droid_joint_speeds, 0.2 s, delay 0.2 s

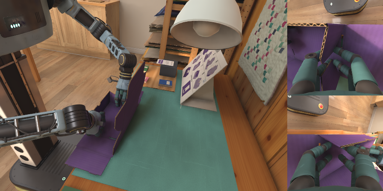R joints 25 43 -55 99 81 -58 -64, 385 -69 737, -7 63 -77, -8 77 64, 17, tips 19 -15 131, 19 18 132, -19 16 131, -19 -15 131. L joints 33 38 -59 94 64 -68 -50, 428 104 720, -1 -37 -93, 3 93 -37, 0, tips 18 2 129, 19 -12 132, -19 -12 131, -19 2 129. Torso joints 678. Base. Camera 642 -495 1246, -14 79 -59, 97 22 7

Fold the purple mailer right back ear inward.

[-0.17, 0.47, 0.30, 0.03, 0.45, -0.01, -0.31, 0.84, 0.000, 0.000, 0.000, 0.000, -0.012, -0.002, 0.000, 0.000, 0.000, 0.000, 0.000, 0.000, 0.00, 0.00, 0.00, 0.00, 0.00, 0.00, -0.01, 1.00, 0.000, 0.000, 0.000, 0.000, 0.000, 0.000, 0.000, 0.000, 0.000, 0.000, 0.000, 0.000, 0.000, 0.000, 0.000, 0.00]
